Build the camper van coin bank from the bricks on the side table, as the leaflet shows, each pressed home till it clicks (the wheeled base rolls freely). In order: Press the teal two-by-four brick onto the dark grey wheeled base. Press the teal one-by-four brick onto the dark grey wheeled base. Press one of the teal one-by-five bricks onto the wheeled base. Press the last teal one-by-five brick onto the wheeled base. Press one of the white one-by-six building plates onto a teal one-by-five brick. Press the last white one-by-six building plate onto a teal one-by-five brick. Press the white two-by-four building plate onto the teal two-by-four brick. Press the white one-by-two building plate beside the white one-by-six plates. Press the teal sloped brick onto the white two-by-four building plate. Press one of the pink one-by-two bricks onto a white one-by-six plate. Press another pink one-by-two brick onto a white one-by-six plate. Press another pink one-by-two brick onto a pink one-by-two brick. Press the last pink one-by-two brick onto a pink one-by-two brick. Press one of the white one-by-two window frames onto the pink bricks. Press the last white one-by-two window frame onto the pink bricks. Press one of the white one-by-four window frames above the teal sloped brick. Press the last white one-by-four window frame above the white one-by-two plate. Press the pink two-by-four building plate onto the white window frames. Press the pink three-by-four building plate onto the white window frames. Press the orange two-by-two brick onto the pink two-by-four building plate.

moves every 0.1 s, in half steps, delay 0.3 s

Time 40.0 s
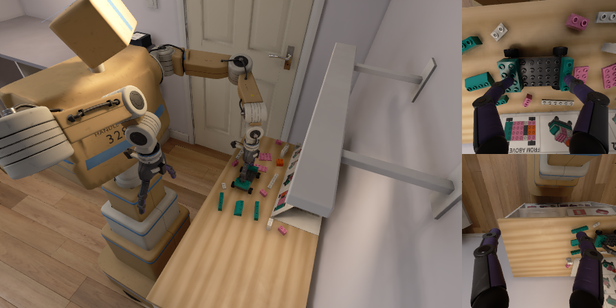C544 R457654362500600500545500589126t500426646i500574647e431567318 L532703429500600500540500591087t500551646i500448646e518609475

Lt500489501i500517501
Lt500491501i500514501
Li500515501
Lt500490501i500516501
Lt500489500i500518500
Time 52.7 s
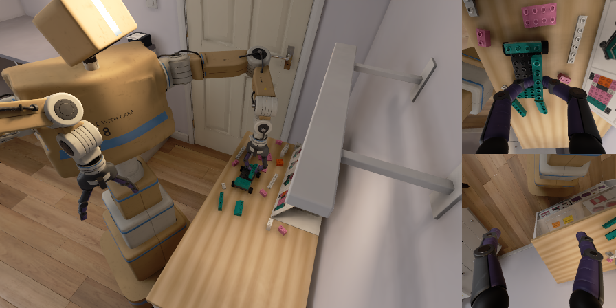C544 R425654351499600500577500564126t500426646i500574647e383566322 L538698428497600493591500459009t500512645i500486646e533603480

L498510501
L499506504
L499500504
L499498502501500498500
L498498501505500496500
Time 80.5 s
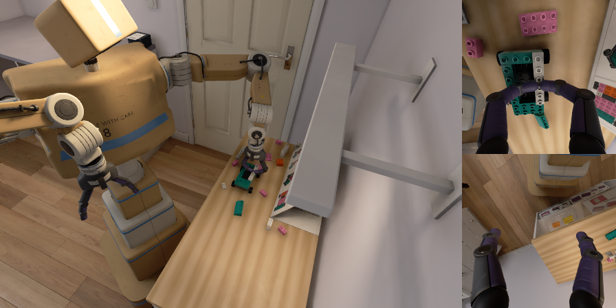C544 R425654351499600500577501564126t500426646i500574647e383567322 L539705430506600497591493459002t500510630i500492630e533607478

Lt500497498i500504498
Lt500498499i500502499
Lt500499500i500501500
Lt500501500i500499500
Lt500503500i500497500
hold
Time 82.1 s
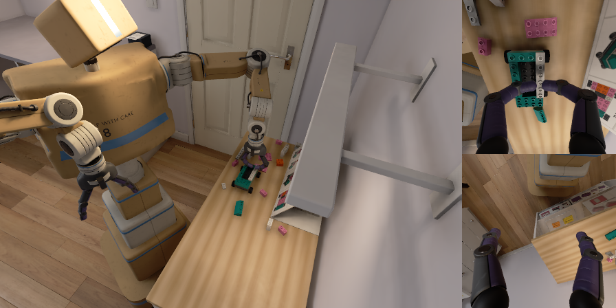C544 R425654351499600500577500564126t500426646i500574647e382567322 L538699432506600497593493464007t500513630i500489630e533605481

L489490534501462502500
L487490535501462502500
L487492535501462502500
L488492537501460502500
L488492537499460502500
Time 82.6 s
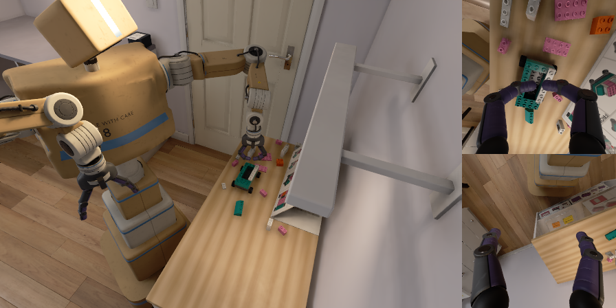C544 R425654351499600500577500564126t500426646i500574647e382567322 L536696441505600498600495496008t500513630i500488631e530605490

L488492537499462502500
L488494537501462502500
L488496532501464502500
L489498528501474502500
L490500524500482500500
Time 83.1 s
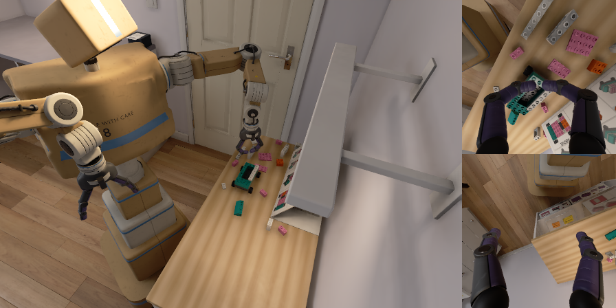C544 R425654351499600500577500564126t500426646i500574647e382567322 L533695451504600499595497532008t500513630i500488631e526607499

L494500514
hold
hold
hold
Lt500502502i500497502
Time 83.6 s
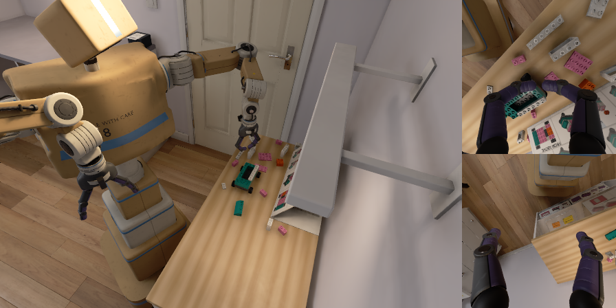C544 R425654351499600500577500564126t500426646i500574647e382567322 L531695456503600500587497548008t500513630i500488631e522609505

Lt500515512i500485512
Lt500535518i500462518
Lt500551514i500449514
Lt500545505i500453505
Lt500529498i500470498
Lt500513497
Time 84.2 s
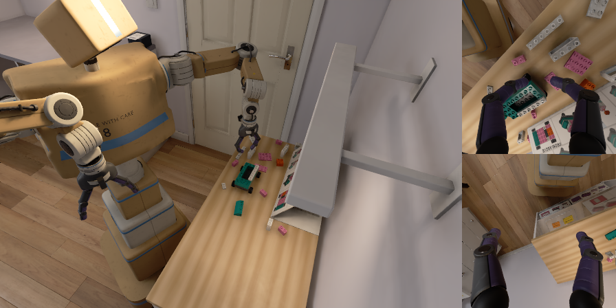C544 R425654351499600500577500564126t500426646i500574647e382567322 L531695456503600500588497548053t500535646i500466646e522609505

hold
hold
Lt500501500
hold
L495500505t500488501i500512500
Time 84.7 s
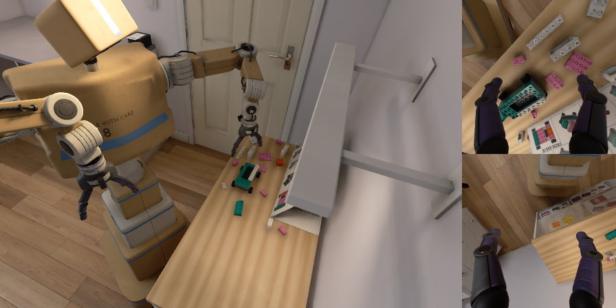C544 R425654351499600500577500564126t500426646i500574647e382567322 L531695456503600500588497548126t500574646i500427647e522609505

L493504512500498500500t500487500
L493508521500492500500t500489500i500511500
L491512527501482502500t500493499i500510499
L490514530501472502500t500494500i500511500
L490514530499464502500t500494500i500511500
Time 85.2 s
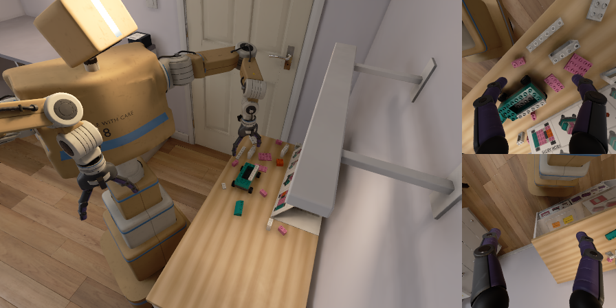C544 R425654351499600500577500564126t500426646i500574647e382567322 L531696458503600500587497549109t500563647i500438647e522609506

L490512530498462501500t500494500i500511500
L490512530500462500500t500493500i500511500
L488512532501460502500t500492500i500511500
L488510532499460502500t500492500i500512500
L490506530499464502500t500492500i500512500
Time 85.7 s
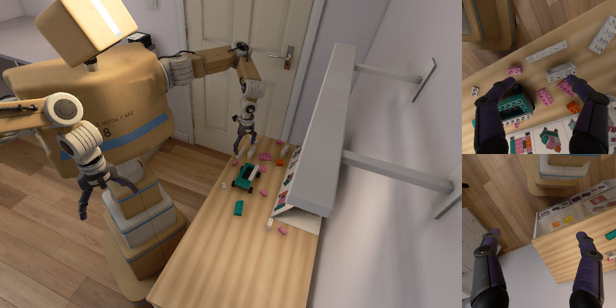C544 R425654351499600500577500564126t500426646i500574647e382567322 L529700466501600500570499572085t500554646i500452647e517611512

L491504527500472500500t500492500i500512500
L493500519500484500500t500492500i500512500
L494498508t500489500i500506500
L496498501500498500500t500488500i500505500
Lt500488500
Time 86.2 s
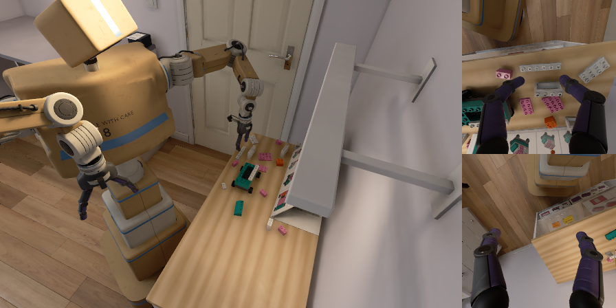C544 R425654351499600500577500564126t500426646i500574647e382567322 L527703473500600500545500589057t500542646i500469647e511611518

Lt500497499i500507498
Lt500489497i500520494
Lt500495499i500507498
Lt500488497i500512496
Lt500502502i500489503
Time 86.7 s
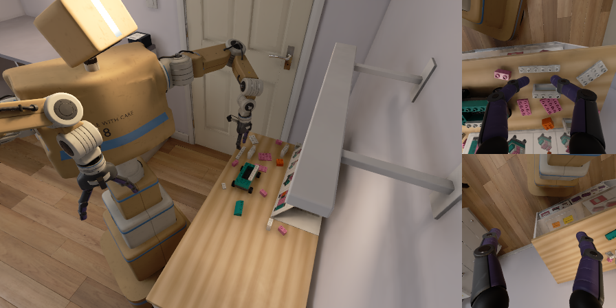C544 R425654351499600500577500564126t500426646i500574647e382567322 L527703474500600500543500590034t500528646i500478646e511612519

hold
hold
L498508501
L498522501
L496536501
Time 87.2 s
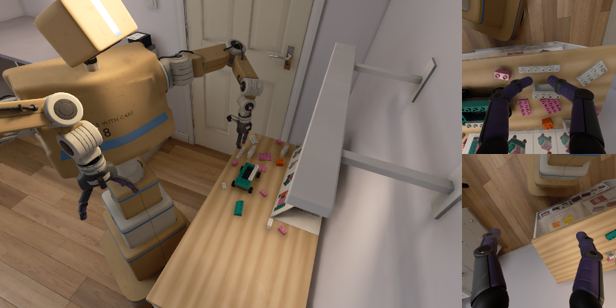C544 R425654351499600500577500564126t500426646i500574647e382567322 L527703474500600500543500590028t500523646i500479646e511612519

L497542503
L497532503
L497518503
L498506501
hold
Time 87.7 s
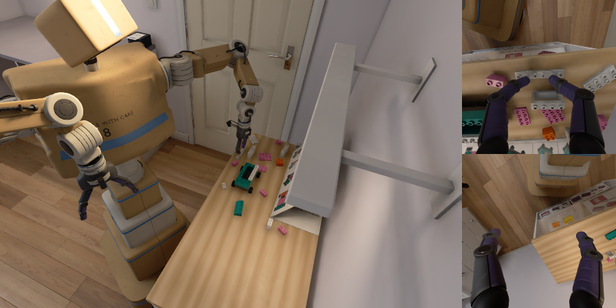C544 R425654351499600500577500564126t500426646i500574647e382567322 L527712474499600500543500590032t500524646i500477646e513611517

L499504502500498500500
L500504506500494500500i500499501
L504504513500488500500e499494504
L507504523500484500500e494492508
L509504533500476500500
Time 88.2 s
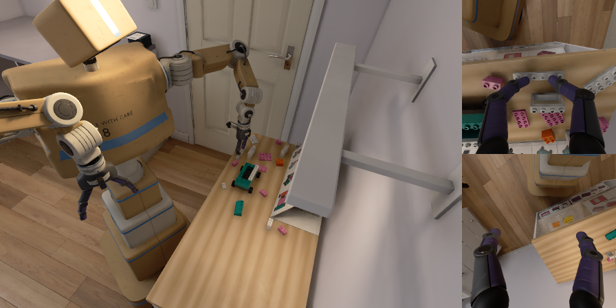C544 R425654351499600500577500564126t500426646i500574647e383567322 L527713474500600501542500591031t500524646i500476646e514611516

L512500536500472500500
L510498537500470500500
L512498536500470500500t500504500
L511498530500476500500
L508498527502480499500t500504501
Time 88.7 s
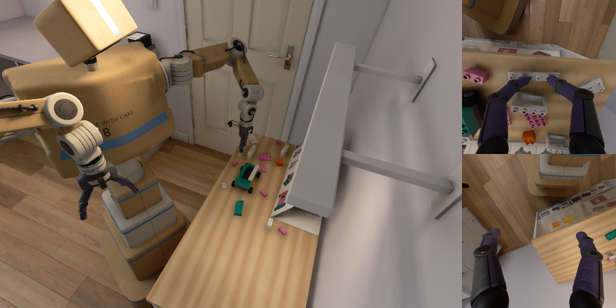C544 R425654351499600500577500564126t500426646i500574647e383567322 L530713481500600500525500597030t500522646i500476647e511610519

L503498518502486499500
L501498510500492500500
L500500506500496500500
L499498504t500504501
L497494503
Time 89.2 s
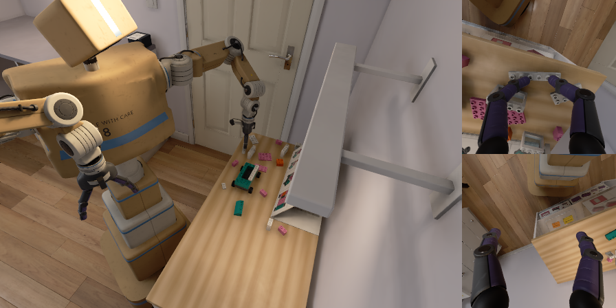C544 R425654351499600500577500564126t500426646i500574647e382567322 L532713487499600500507500600030t500524646i500477647e508610521

L497488503i500498500
L498478501
L498468499t500499500i500499500
L498460499t500498500
L496460501i500501500
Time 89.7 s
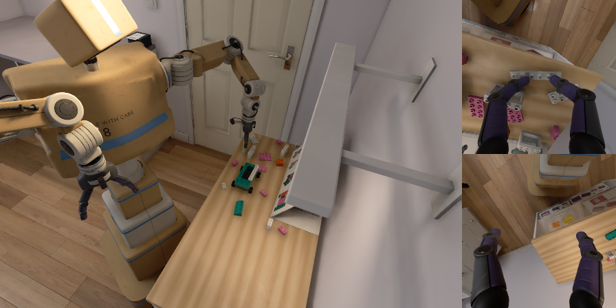C544 R425654351499600500577501564126t500426646i500574647e383567322 L532712488499600500506500600035t500527646i500476647e507610522

L498472499t500498500
hold
hold
hold
Lt500501500
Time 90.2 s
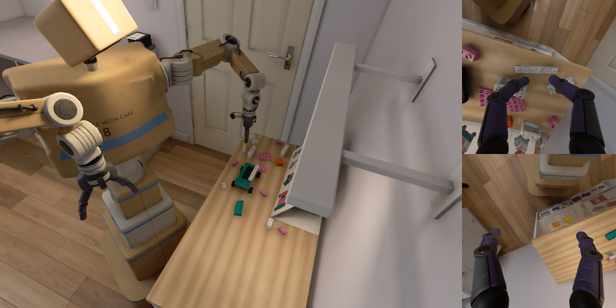C544 R425654351499600500577500564126t500426646i500574647e382567322 L532705488500600500506500600033t500525646i500476647e504608524

Lt500508502i500493502
Lt500523504i500477504
Lt500538502i500462502
Lt500541498i500459499
Lt500527496i500469496
Lt500515496
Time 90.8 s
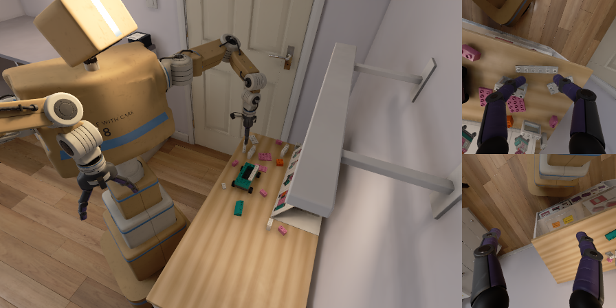C544 R425654351499600500577500564126t500426646i500574647e382567322 L532705488499600500506500600059t500539650i500464650e504608524

Lt500506498
hold
Lt500501500
Lt500494500i500506499
L496494501t500487500i500512500
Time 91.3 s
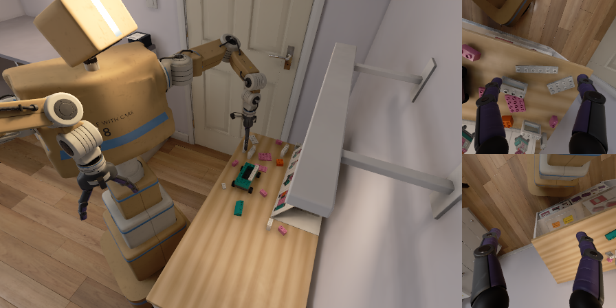C544 R425654351499600500577500564126t500426646i500574647e382567322 L532705488499600500506500600126t500575646i500427647e504608524

L496490501t500488500
L498492501499506498500t500490500i500511500
L498498501499512498500t500493500i500511500e500504500
L498500501500524500500t500494500i500511500
L498498501500534500500t500495500i500511500
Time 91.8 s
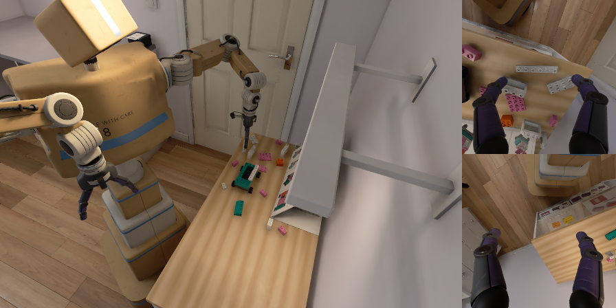C544 R425654351499600500577500564126t500426646i500574647e382567322 L532704488500600500506500600109t500563646i500438647e504608524

L498498499500538500500t500494500i500511499
L496498499500538500500t500493500i500511495
L496498501500538500500t500492500i500512490e502502499
L498498501500540500500t500492499i500513485
L498500501500540500500t500492496i500511488
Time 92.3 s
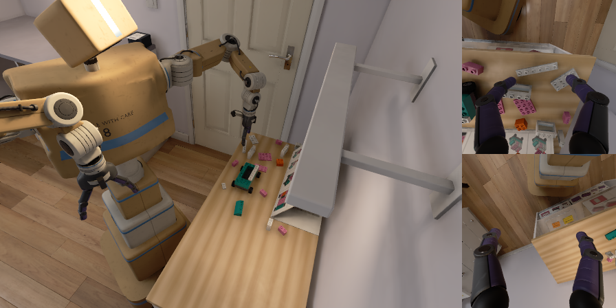C544 R425654351499600500577500564126t500426646i500574647e382567322 L532704488500600500532500595083t500554646i500454646e504608524

L498500501499540498500t500492493i500510493
L498498501499538498500t500492490i500510497
L496498501500538500500t500488487i500513499
L498498499500540500500t500490491i500512500
Re504500501 L498498499500540500500t500492494i500512500e502504499
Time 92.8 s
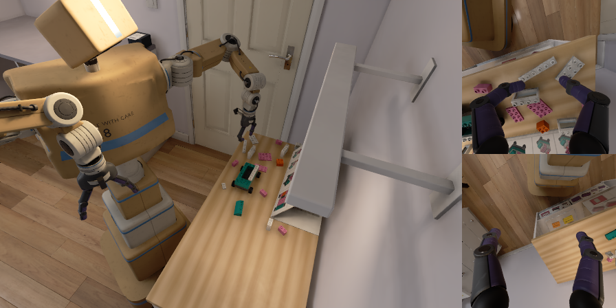C544 R425654351499600500577500564126t500426646i500574647e382567322 L532705488500600500564500577052t500540641i500472631e504608524

L498498501500540500500t500494498i500505500
L498500501500538500500t500495500i500505500
L496500501500538500500t500495500
L498498501499540498500t500486500
L498498501499538498500t500487500
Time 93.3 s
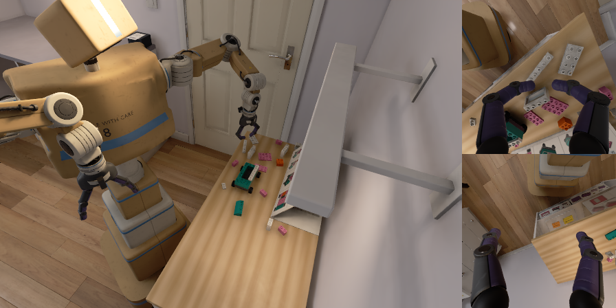C544 R425654351499600500577500564126t500426646i500574647e382567322 L532705488500600500587500549024t500527630i500487631e504608524

L496498501500538500500t500496498i500507496
L496498499500540500500t500499500i500501500
L498498499500538500500t500500499i500503499
L498498501500530500500t500493497i500508495e502506499
L498498501500522500500t500499500i500500499
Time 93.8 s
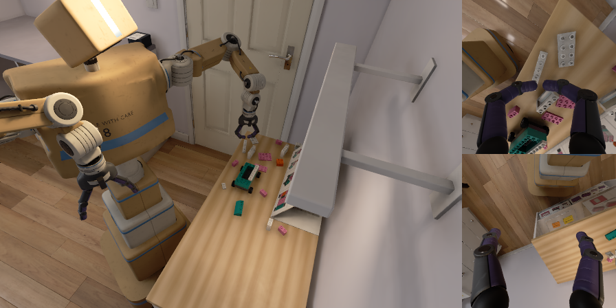C544 R425654351499600500577500564126t500426646i500574647e382567322 L532706488500600500599500516007t500515629i500491629e505607524

Lt500498501i500496502
L498496501500504500500
hold
hold
hold
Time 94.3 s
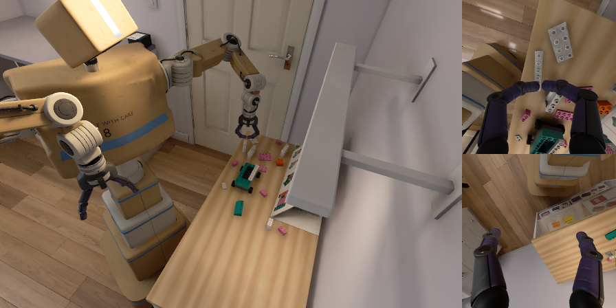C544 R425654351499600500577500564126t500426646i500574647e382567322 L532706488500600500600500495004t500512629i500492629e505607524

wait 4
L496504499499504498500
L495514497499508498500
L494530493500510500500
L494542493500510500500
L495542497499508498500
L496534499
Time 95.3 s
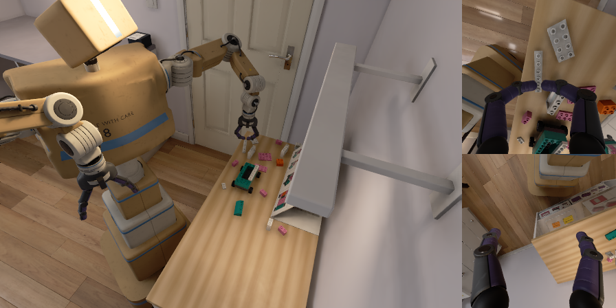C544 R425654351499600500577500564126t500426646i500574647e382567322 L532709487500600500600500491005t500511630i500489631e505607523

L496522499
L496510501
L498502501
hold
hold
